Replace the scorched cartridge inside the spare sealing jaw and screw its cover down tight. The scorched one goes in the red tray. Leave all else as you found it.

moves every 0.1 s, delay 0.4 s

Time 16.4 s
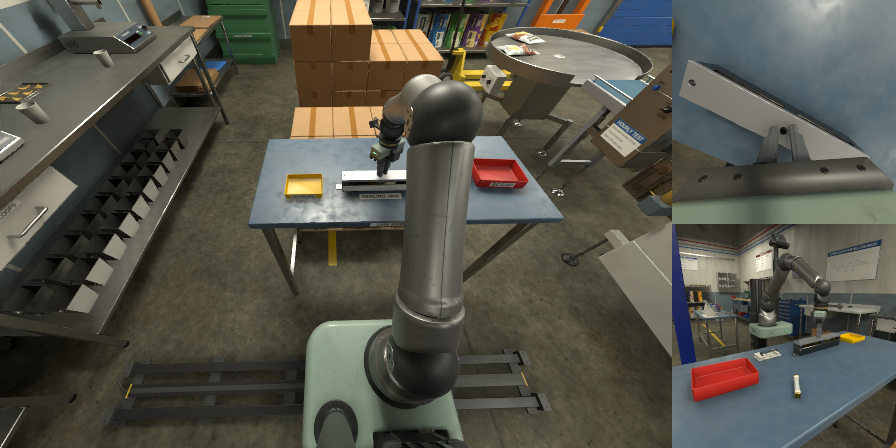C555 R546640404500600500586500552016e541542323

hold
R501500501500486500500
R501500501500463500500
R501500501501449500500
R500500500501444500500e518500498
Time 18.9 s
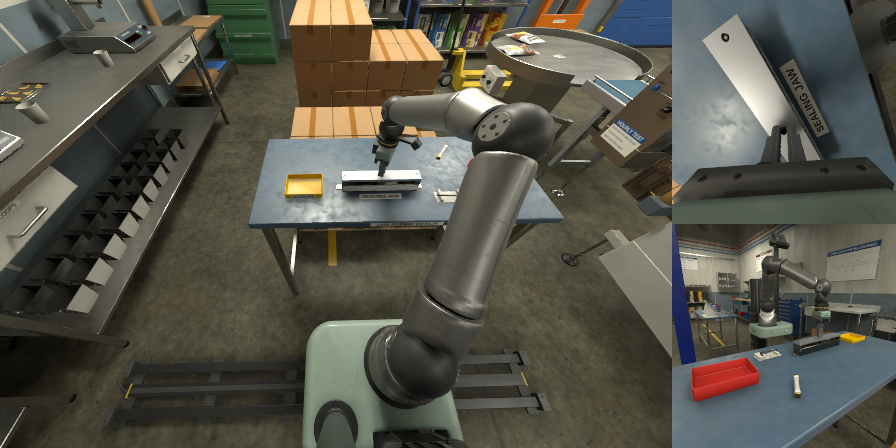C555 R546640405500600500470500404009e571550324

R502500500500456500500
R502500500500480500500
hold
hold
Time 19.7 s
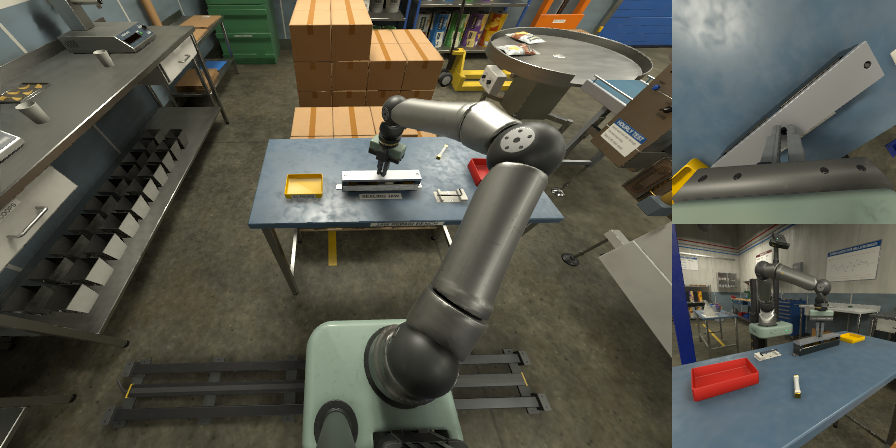C555 R546640404500600500583500444009e581558325

R499500500500504500500
R500500500500524500500
R500500500500546500500
R499500500500555500500e487489498
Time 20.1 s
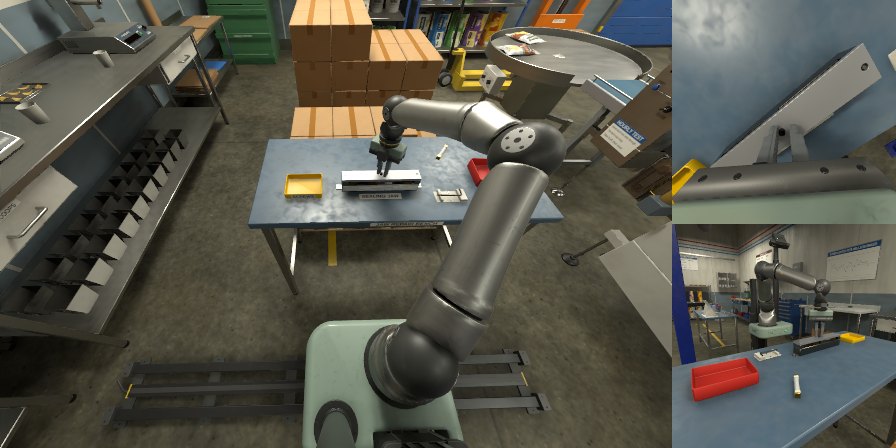C555 R546640405500600500583500444016e581558325

R500500500500556500500
R500500500500556500500
R500500500500556500500
R500500500500557500500e486492499
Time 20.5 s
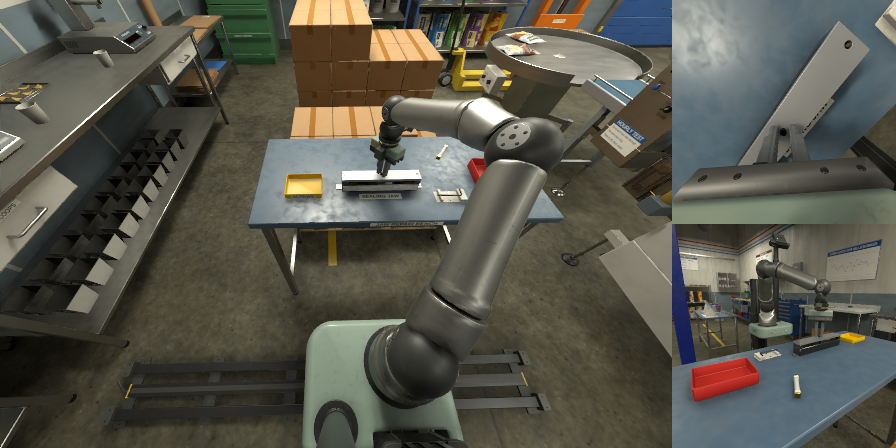C555 R546640405500600500557500418016e578555324

R500500500500557500500
R500500500500556500500
R500499500500556500500
R500500500499556500500
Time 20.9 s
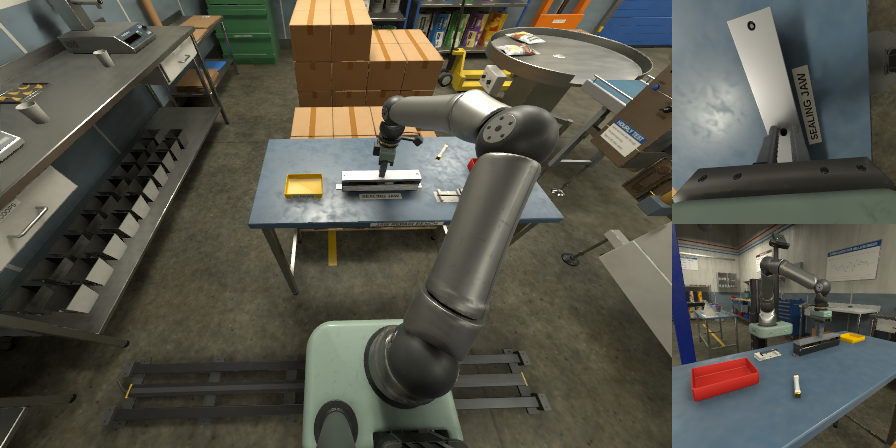C555 R546640405500600500484500401016e571550323

R500500500500556500500e487495500
R500500500500556500500
R501500499500557500500
R500500501500556500500
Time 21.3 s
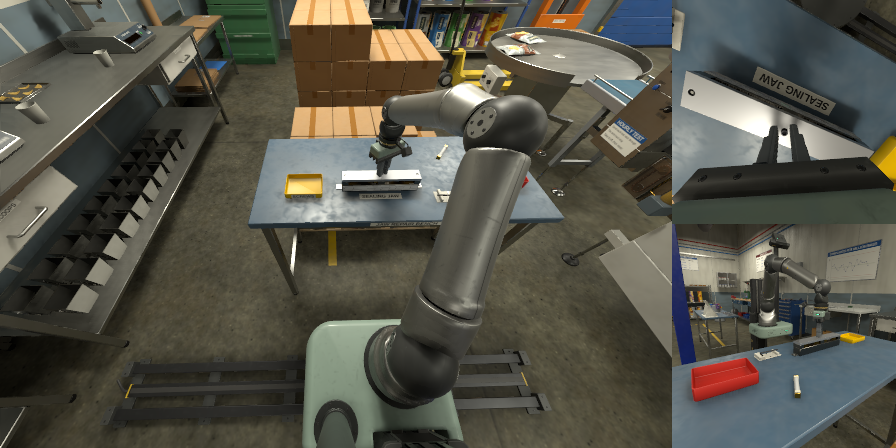C555 R546640405500600500414500449016e564546323

R500500500500556500500
R500500500500556500500
R499500500500556500500
R500500500500556500500e488498500
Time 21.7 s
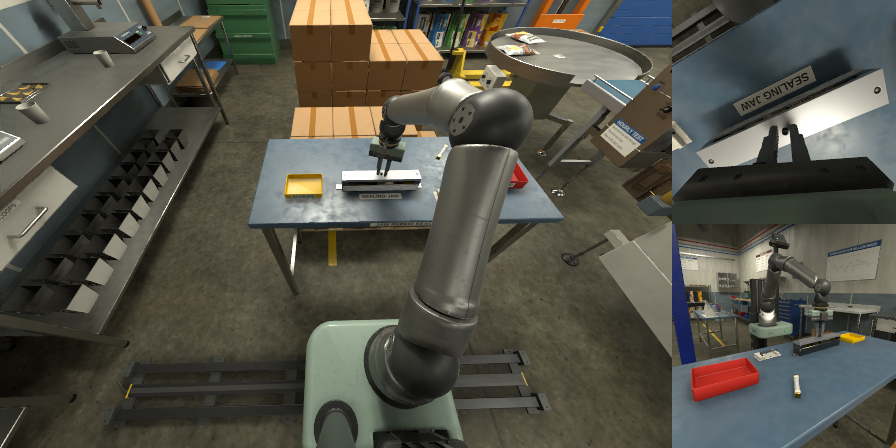C555 R546640404500600500410500543016e557544323

R500500500500556500500
R501500500500557500500
R499500500500557500500
R500500500500556500500
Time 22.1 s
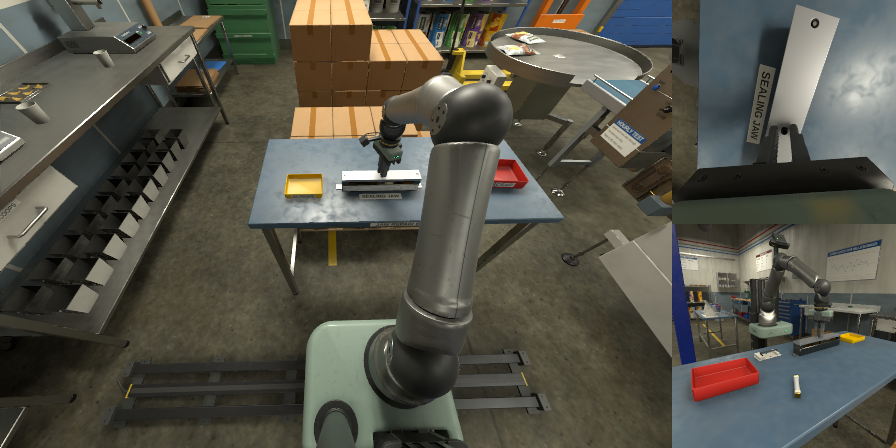C555 R546640405500600500475500597016e549543323

R500500500500552500500
R500500500500532500500
R500500500500510500484
hold
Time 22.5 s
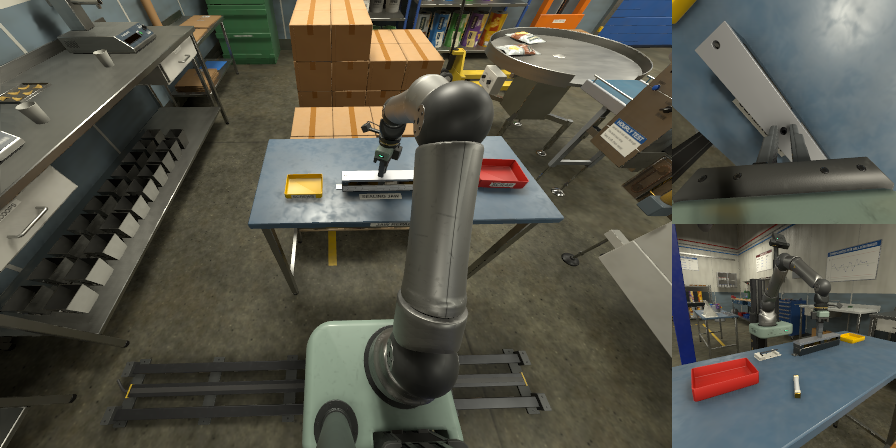C555 R546640405500600500558500581016e543542323

hold
hold
hold
hold
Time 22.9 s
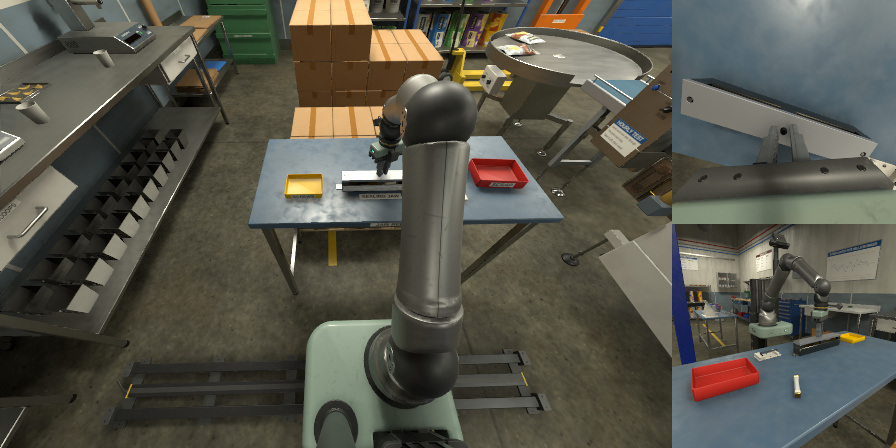C555 R546640405500600500590500543016e539542323

R501500500500497500500
R501500500500476500500e510499499
R501500500500454500500
R501500500500445500500
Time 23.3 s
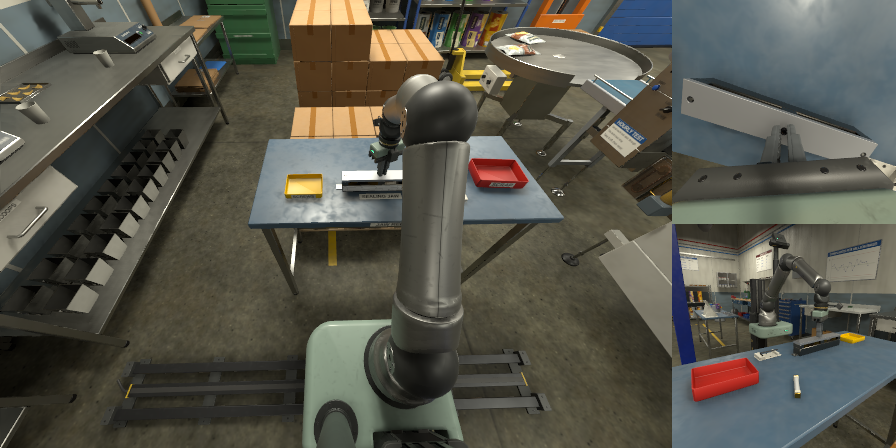C555 R546640405500600500590500543009e539542323

R501500500501444500500
R501500500501444500500
R501500500500443499500
R501500500500443499500e518503500
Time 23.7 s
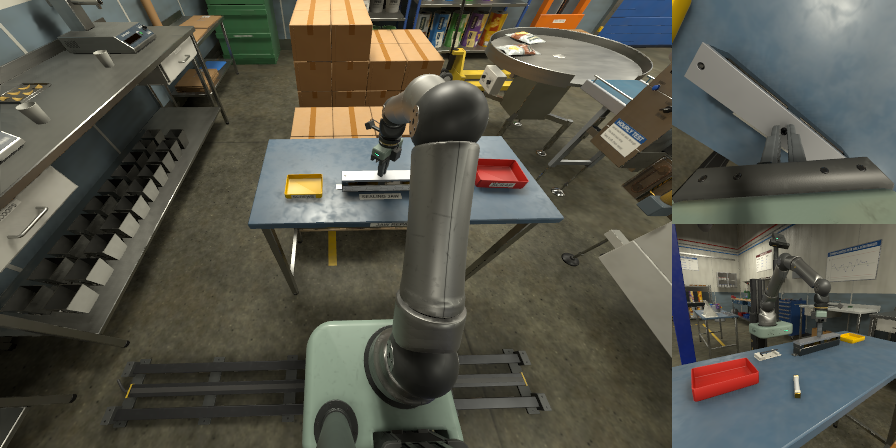C555 R546640405500600500561500580009e543542323

R501500500500444500500
R501500499500444500500
R501500499500444500500
R501500499500444500500
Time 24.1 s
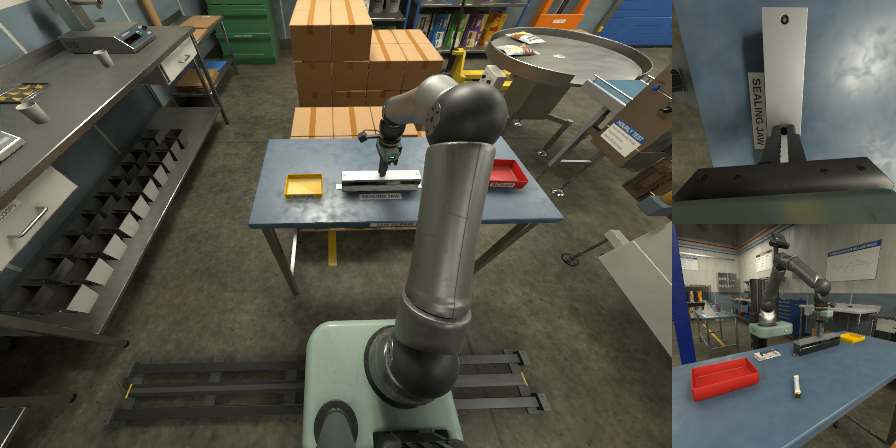C555 R546640405500600500489500599009e549543323

R501500499500443500500
R501500499500443499500e518507501
R501500499500444499500
R501500499499444500500
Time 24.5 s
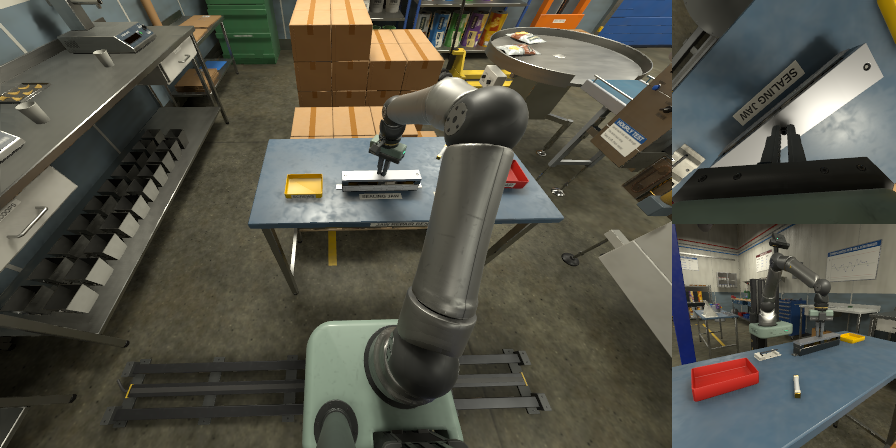C555 R546640405500600500411499546009e556544323

R501500499500444500500
R501500499500444499500
R501500499500444499500e517509502
R501500499500443500500
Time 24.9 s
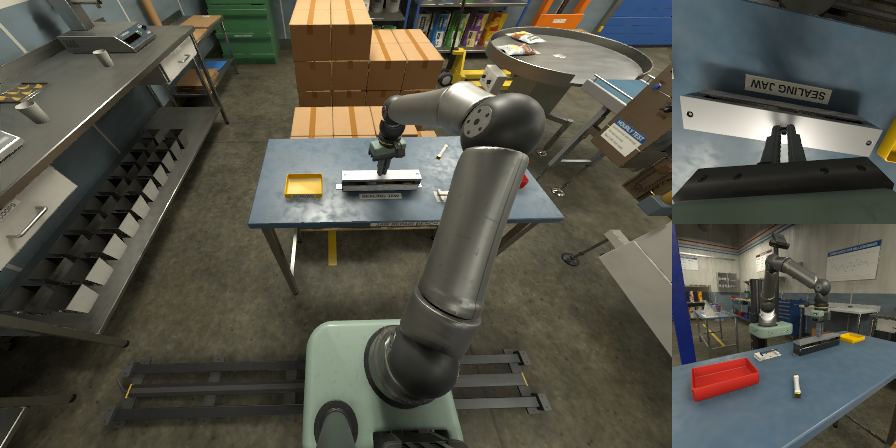C555 R546640405500600500408500461009e564546323

R501500499500443500500
R501500499500444499500
R501500500500444499500
R501500500500444500500e516513502
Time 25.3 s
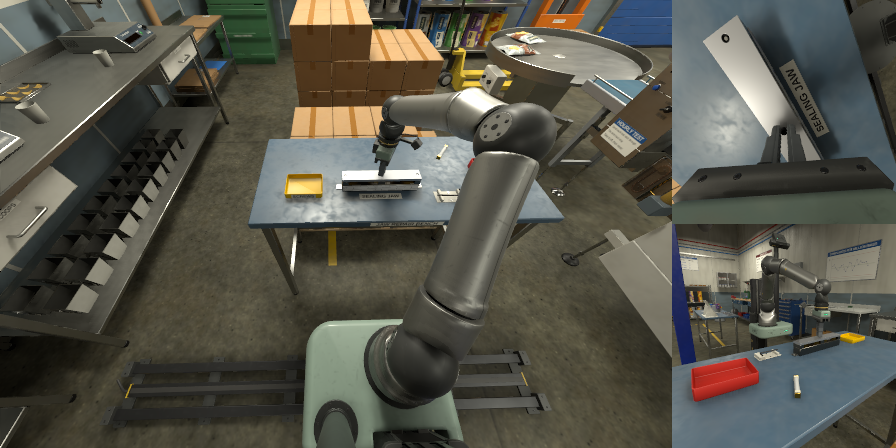C555 R546640405500600500470500405009e570550323

R501500500500448500500
R501500500500468500500
R501500500500489500500
hold
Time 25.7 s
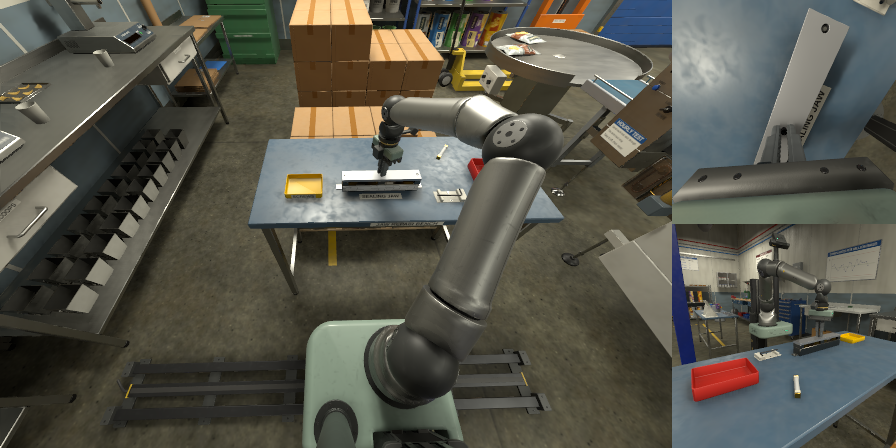C555 R546640405500600500554500416009e577554324

hold
R501500500500501500510
R501500500500501500507
hold
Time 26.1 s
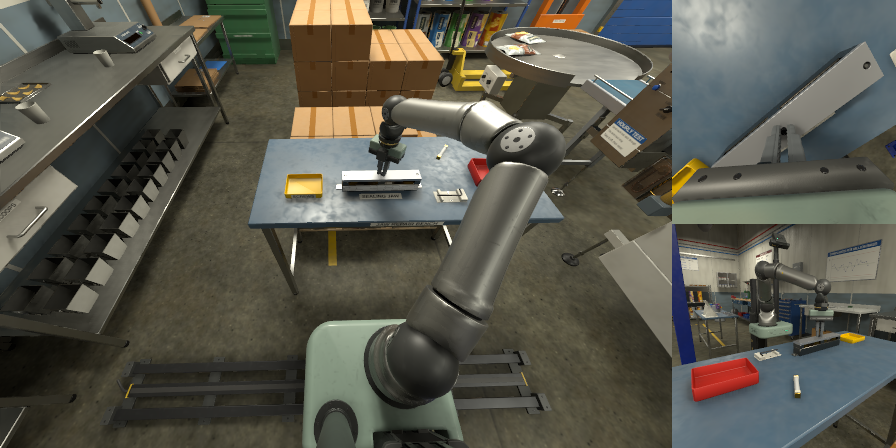C555 R546640405500600500583500444009e581558324

hold
R499500500500504500500
R500500500500524500500
R500500500500545500500e490491499
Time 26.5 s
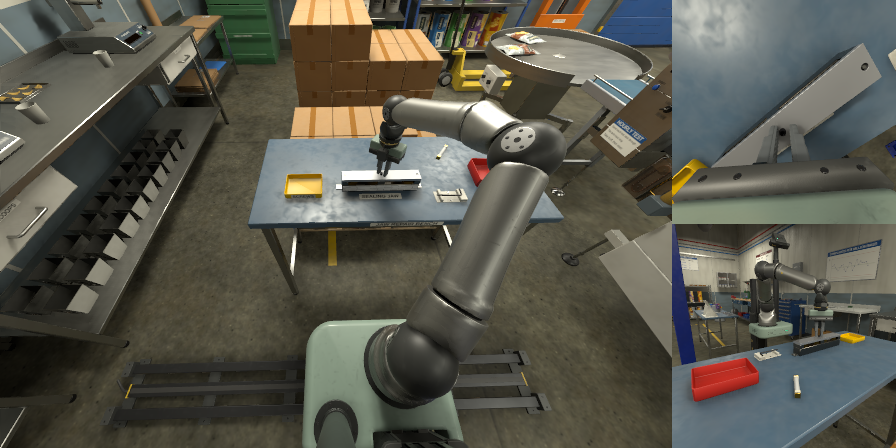C555 R546640405500600500582500443016e581558324

R499500499500554500500
R500500500500557500500
R500500500499557500500
R500500500499556500500e486492499
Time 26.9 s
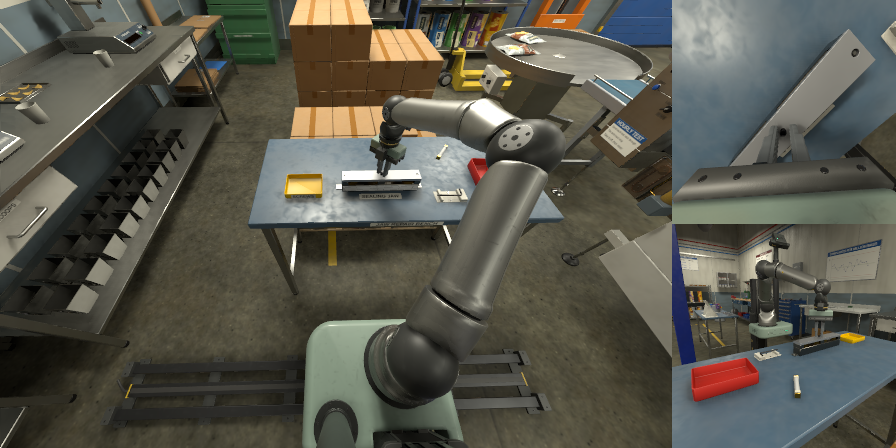C555 R546640405500600500565500424016e580556324

R500500500500556500500
R500499500500556500500
R500500500500556500500
R500500500500557500500
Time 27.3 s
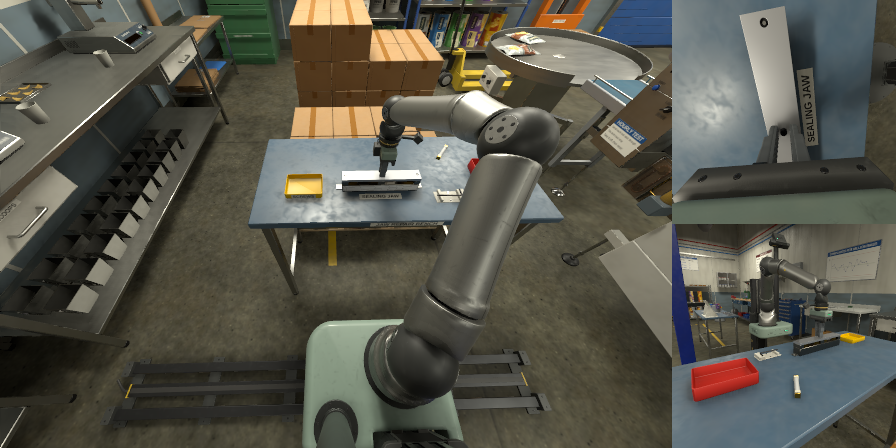C555 R546640405500600500484500401016e573551324

R500500500500557500500e486494500
R500500500500556500500
R500500500499556500500
R500499500500556500500
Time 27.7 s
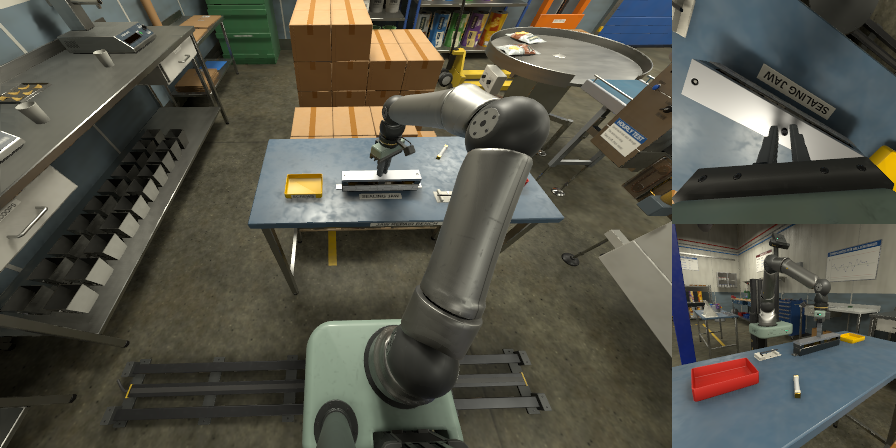C555 R546640405500600500414500449016e566547323

R500500500500556500500
R500500500500556500500
R500500501500556500500e488498500
R500500500500557500500
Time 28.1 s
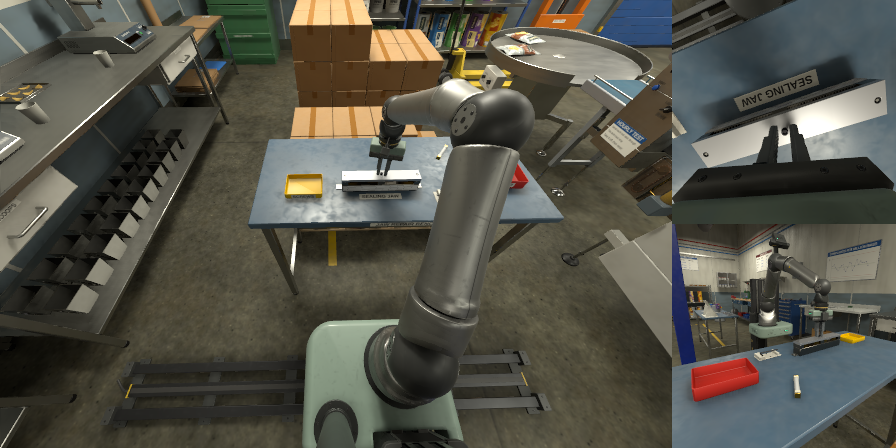C555 R546640405500600500406500533016e559545323

R501500499500557500500
R499500500500556500500
R500500500500556500500
R500500500500556500500
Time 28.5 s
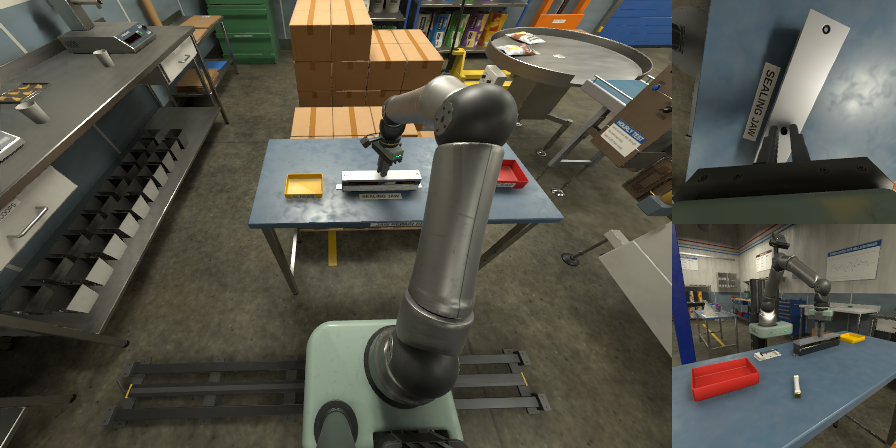C555 R546640405500600500465500594016e552543323

R500500500500556500500
R500500500500552500500e489500500
R500500500500532500500
R501500500500511500484
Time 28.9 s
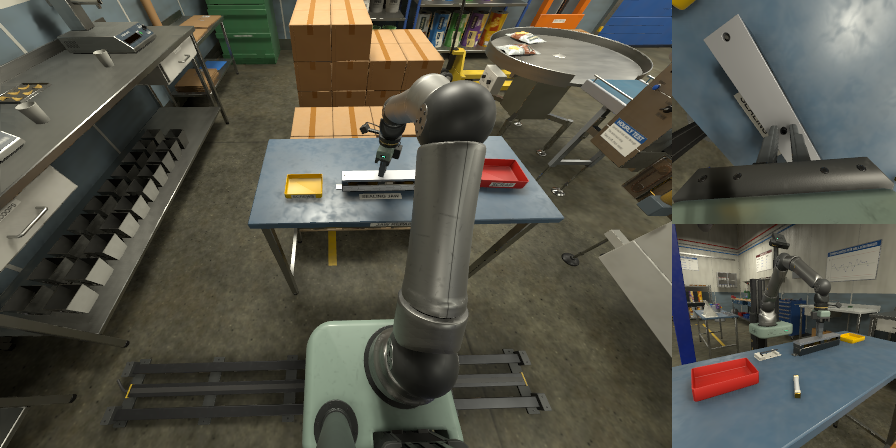C555 R546640405500600500549500587016e545542323

hold
hold
hold
R501500501500495500500
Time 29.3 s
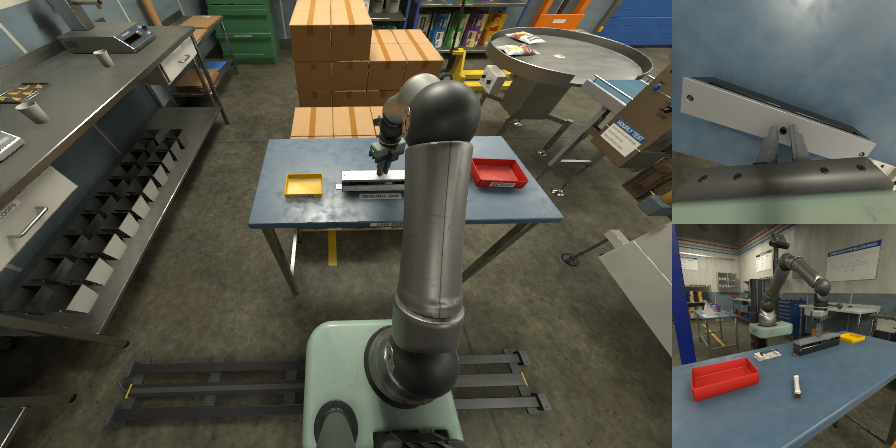C555 R546640405500600500590500543015e540542323

R501500501500475500500
R501500501501454500500
R501500501501445500500
R500500500500443500500
R500500500500443500500
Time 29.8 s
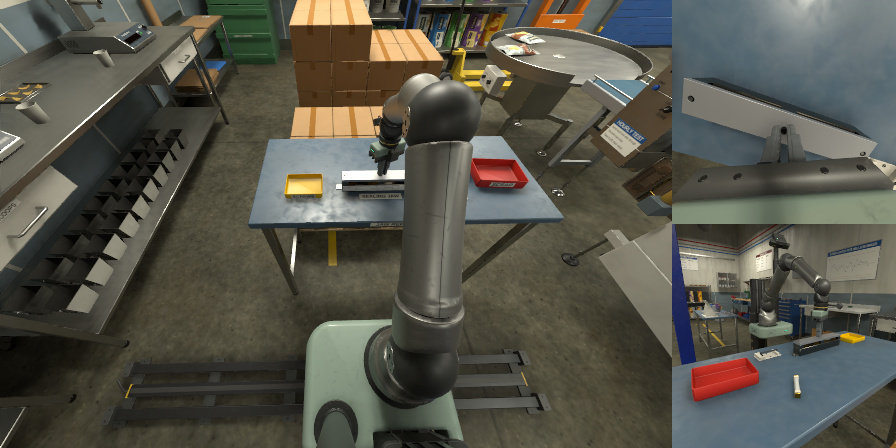C555 R546640404500600500589500545009e540542323

R500500500501443500500e518501499
R500500500501443500500
R500500500500444500500
R500500499500444500500
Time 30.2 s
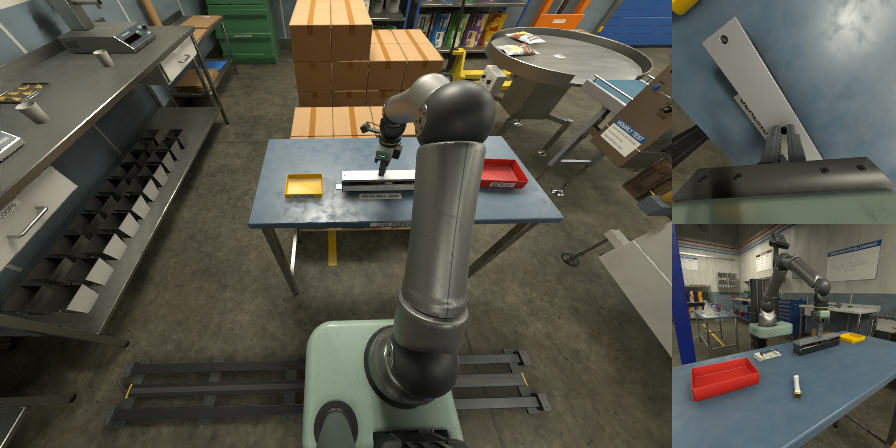C555 R546640405500600500532500595009e545542323

R500500499500444500500
R500500499500444500500e518505501
R500500499500444500500
R501500499500443499500
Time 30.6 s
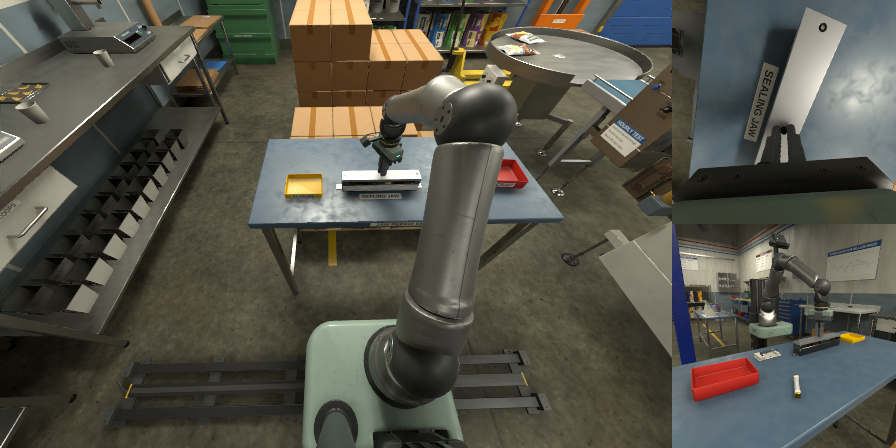C555 R546640405500600500448500585009e553543323

R501500498500443499500
R501500498499444500500e518508501
R501500498499444499500
R501500499500444499500
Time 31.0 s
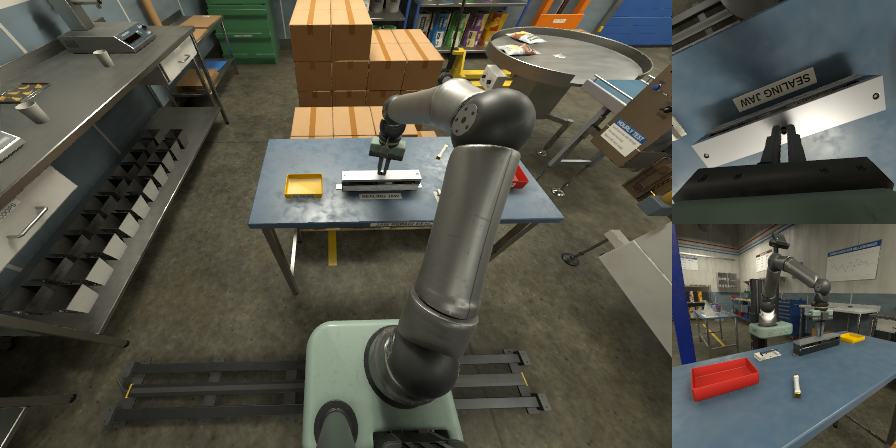C555 R546640405499600501401499515009e560545322

R502500499500444500500
R502500499500444500500e518510502
R502500499500444499500
R502501499500443499500
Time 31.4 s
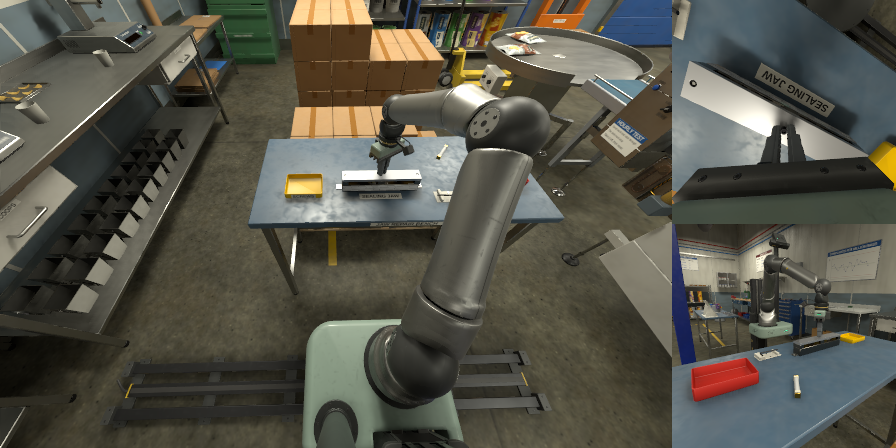C555 R546640405499600500418500442009e567548323

R502501500500443499500
R502501500500444500500e516513502
R502500500500448500500
R502500500500468500500
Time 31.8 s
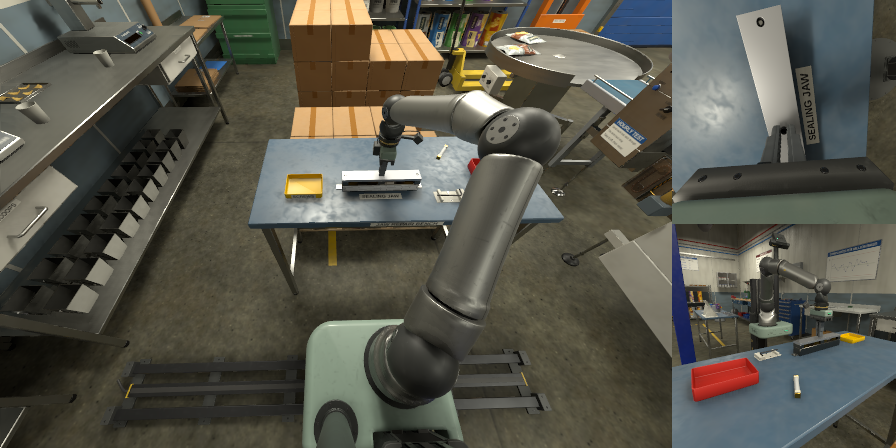C555 R546640405500600500503500400009e574552323

R501501500500490499500
R501501500500499499500
hold
R501500500500501500521
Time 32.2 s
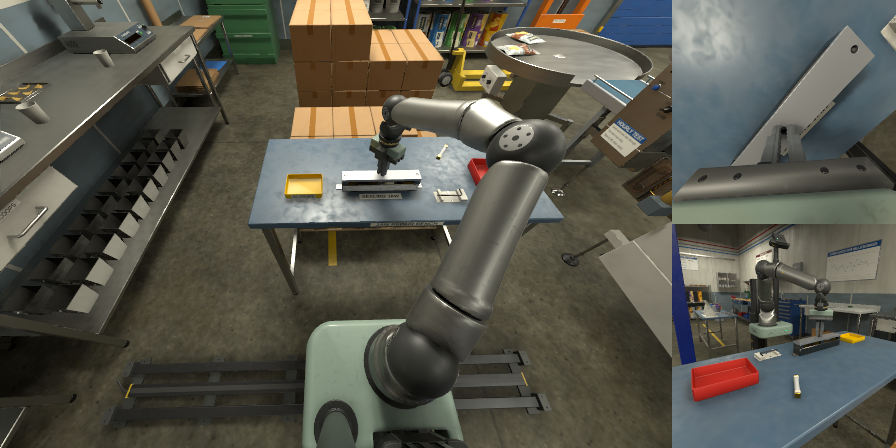C555 R546640405500600500571500429009e580557324

hold
hold
hold
R500500500500501500540
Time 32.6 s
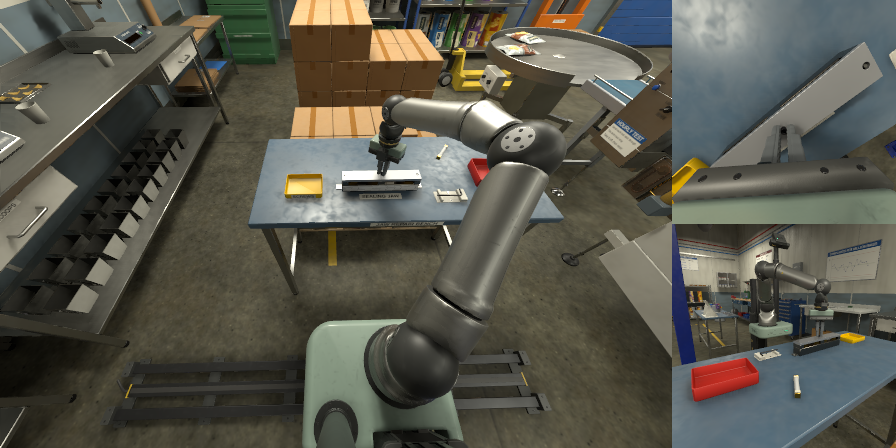C555 R546640404500600500583500444009e581557324

R500498501501504499500
R500496501503509497500
R501495502508519492500
R502495502513528486500e473475492
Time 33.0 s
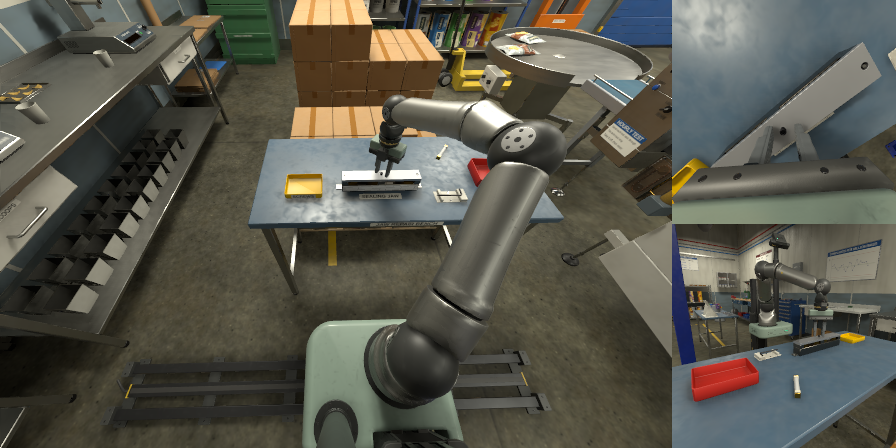C555 R546640404500600500582500443030e581557324

R502496502515535478500e458476498
R502498501515539473500e446486509
R502499499512537472500
R502501497508532474500
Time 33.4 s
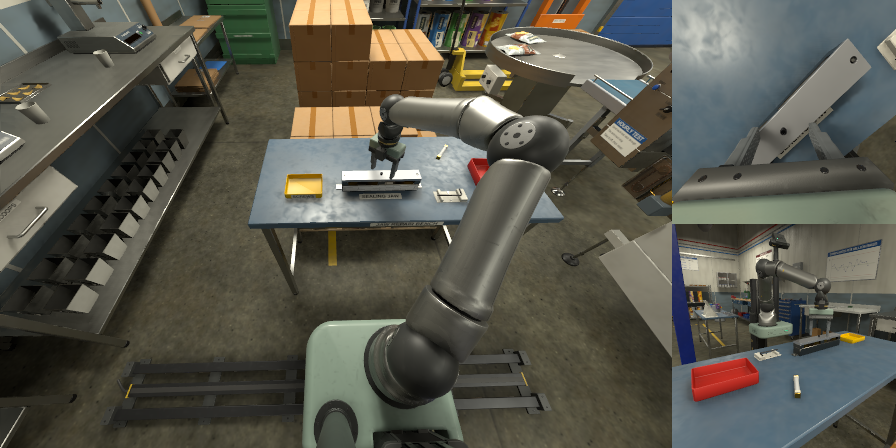C555 R546638405507600506572499431070e577553323

R501506498504522482500
R500511499501512491500
R502510499500505496500
R500508500
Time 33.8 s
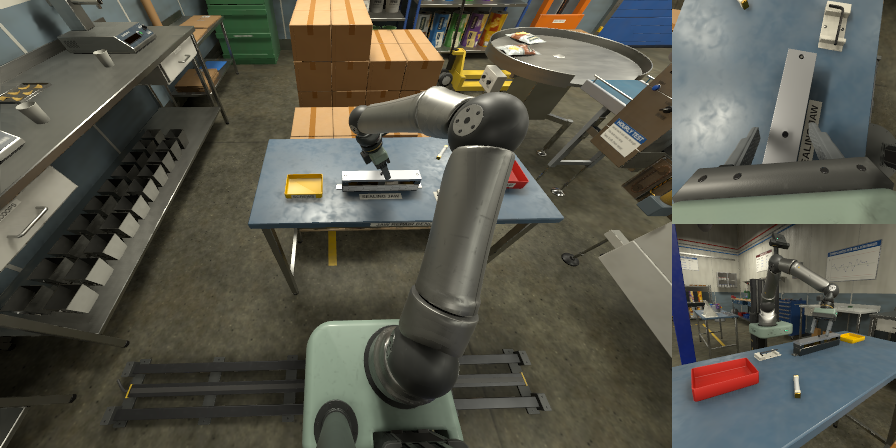C555 R548637405548587511524499403070e557547326

hold
R500501500500500500460
R500500500500500500460
R500500500500500500460
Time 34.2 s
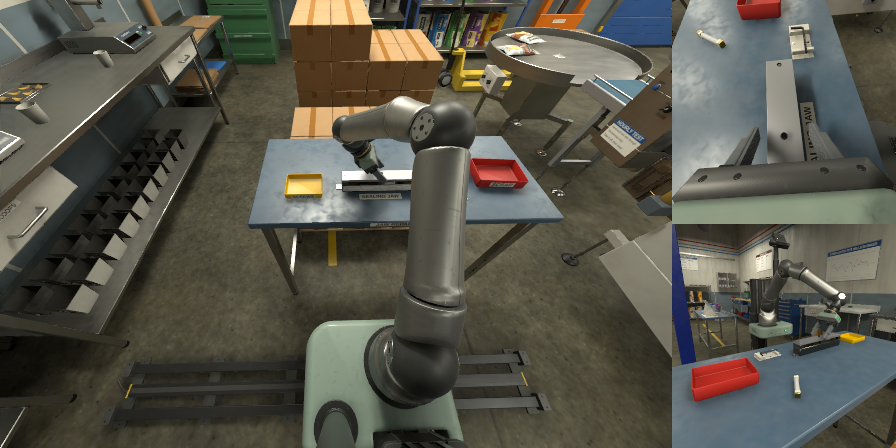C555 R548641405564577501502500400070e547553333

R500500500500500500490
R500500500499500500490
R500500500500500500490
R500500500500500500500
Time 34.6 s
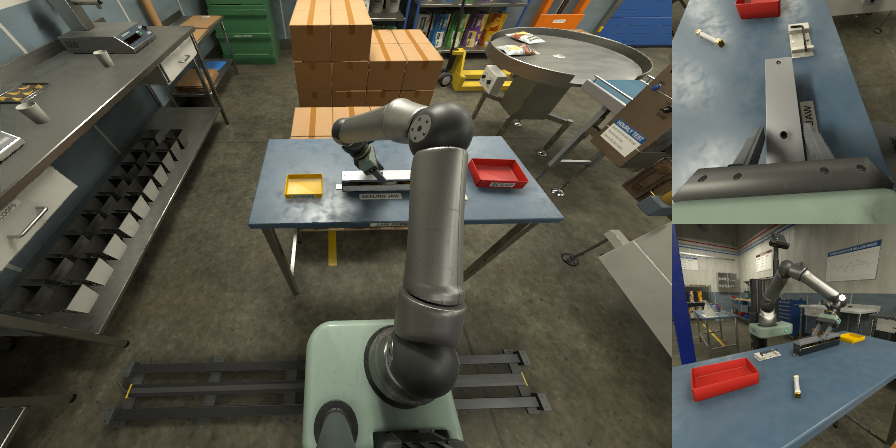C555 R548642405564577501502500400049e547554333

hold
hold
hold
hold
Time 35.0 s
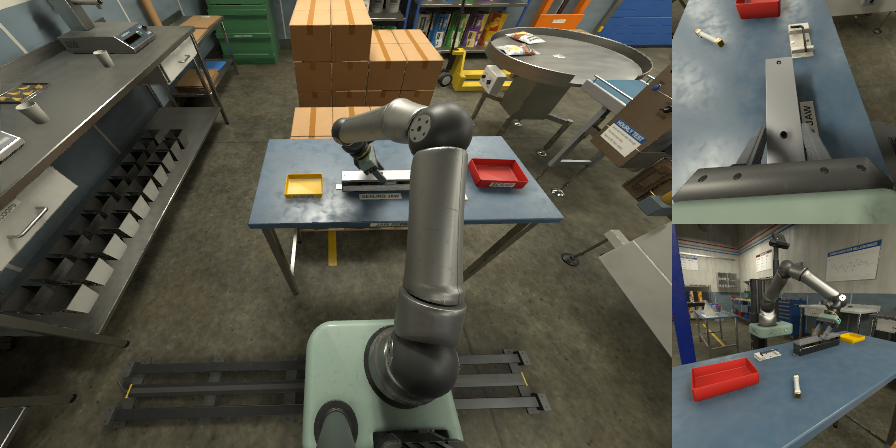C555 R548642405564577501502500400050e547554333

R500498500
R500495500
R500493500
R500493500
hold
R499497500
hold
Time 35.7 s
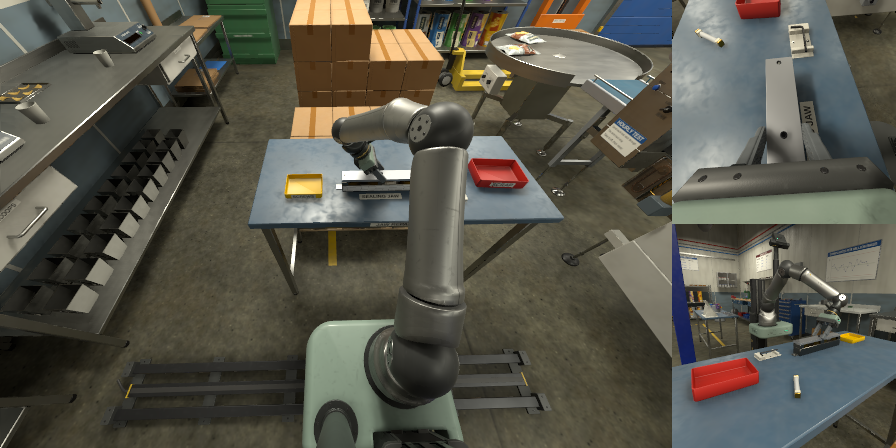C555 R548641405564577501502500400050e547554333

hold
hold
R500496499
R500491496
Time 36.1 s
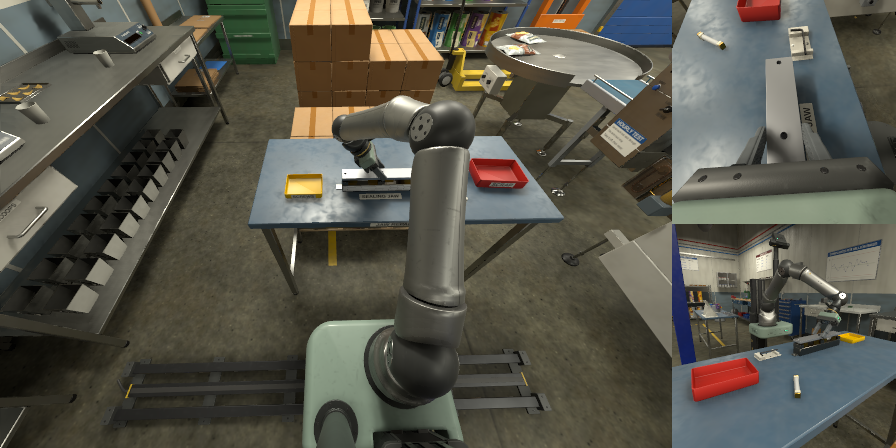C555 R548640405564577501502500400050e547553332

R501488488
R501489478e506483485
R501495466e507480480
R501504458e505479479
R500516458
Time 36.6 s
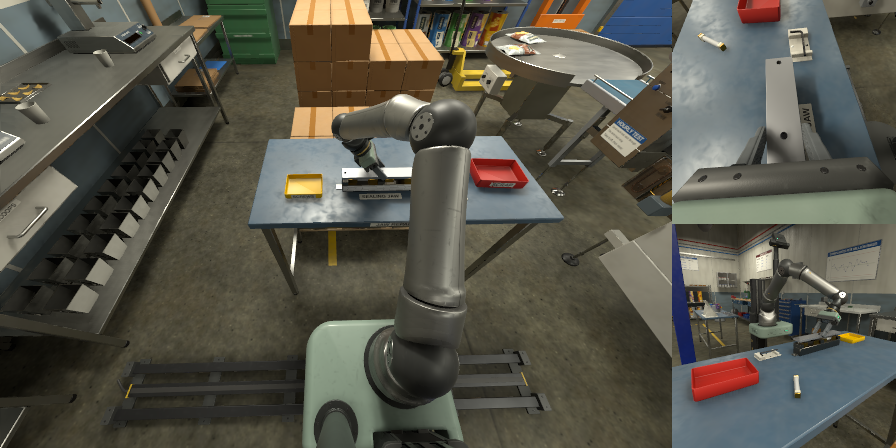C555 R548638404564577501502500400050e547552331

R501527464
R501531475
R500530485
R499525493
